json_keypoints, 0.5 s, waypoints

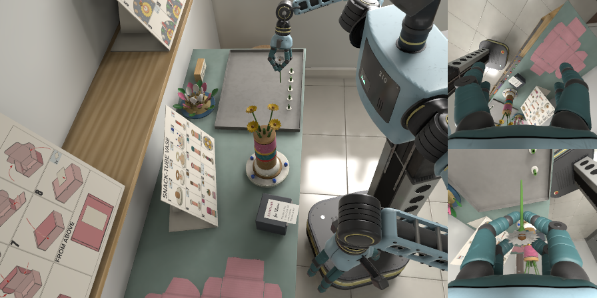R 253 -477 249, 22 34 -91, -85 53 0, 1, tips 19 -10 131, 19 8 131, -19 7 131, -19 -6 131. L 369 428 544, 0 0 -100, 96 28 0, 112, tips 19 66 131, 19 -66 131, -19 -66 131, -19 66 131. Base. Camera 554 652 1362, 0 -58 -81, -97 20 -14
{"right": {"points": [226.6, -517.8, 358.4, 262.1, -482.3, 248.9, 244.0, -470.9, 248.8], "thumb": [18.5, -9.5, 131.1], "index": [18.6, 8.1, 131.3], "middle": [-18.6, 6.7, 131.2], "ring": [-18.6, -6.5, 131.2]}, "left": {"points": [368.9, 428.1, 664.2, 431.9, 446.5, 544.1, 305.3, 410.1, 544.2], "thumb": [18.6, 66.1, 131.0], "index": [18.6, -66.1, 131.0], "middle": [-18.6, -66.1, 131.0], "ring": [-18.6, 66.1, 131.0]}, "base": [0.0, 0.0, 0.000]}

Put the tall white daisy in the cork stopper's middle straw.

{"right": {"points": [326.1, -391.8, 491.3, 355.6, -350.1, 382.2, 336.7, -342.1, 382.1], "thumb": [18.5, -7.8, 130.2], "index": [18.6, 4.6, 129.9], "middle": [-18.6, 3.2, 130.0], "ring": [-18.6, -3.0, 129.9]}, "left": {"points": [369.2, 428.3, 664.1, 432.2, 446.5, 544.0, 305.7, 410.2, 544.2]}, "base": [0.0, 0.2, 0.000]}
